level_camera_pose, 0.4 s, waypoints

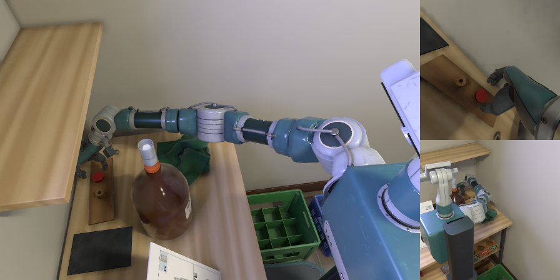R -405 801 521, -1 100 -1, -93 -1 -36, 54, tips 15 12 125, 24 82 126, 7 82 126, -10 41 65, -22 40 59. Base. Camera 1620, -1 78 63, 100 1 0
R399700380499600499407499464054t500500500i500500500m500500500r500500500l500500500 B500500500

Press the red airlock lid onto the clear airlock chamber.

R399709381500600499407500464054l500500499
